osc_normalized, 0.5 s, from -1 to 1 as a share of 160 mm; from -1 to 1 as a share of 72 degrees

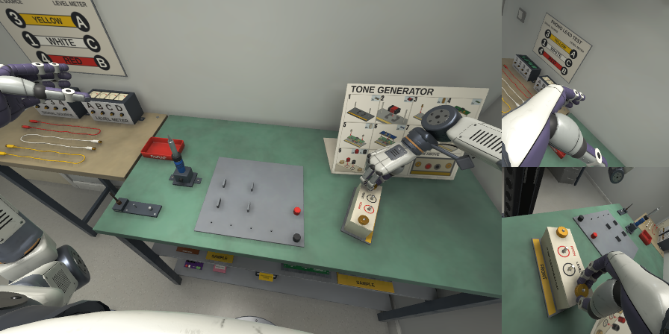R 549 -298 927, 0 0 -100, -39 92 -1, 15, tips 12 31 124, 24 61 125, 7 62 125, -9 41 58, -21 41 53. L 441 400 1247, 76 -56 -33, -61 -79 -6, 96, tips 15 12 123, 21 -106 124, 4 -106 125, -13 -107 122, -28 -104 102. Base. Camera 125 12 1445, 64 10 -76, 15 -99 0

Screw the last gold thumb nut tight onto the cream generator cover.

[-0.002, -0.005, 0.000, -0.002, -0.004, -0.683, 0.99, 0.007, 0.006, -0.001, 0.000, 0.000, 0.000, 0.000, 0.000, 0.000, -0.006, 0.005, -0.009, -0.001, 0.003, -0.008, 0.000, 0.000, 0.000, 0.000, 0.000, 0.000, -1.00, 0.000, 0.000, 0.000, 0.000, 0.000, 0.000, 0.000, 0.000, 0.000, 0.000, 0.000, 0.000, 0.000, 0.000, 0.000, 0.000, 0.000, 0.000]
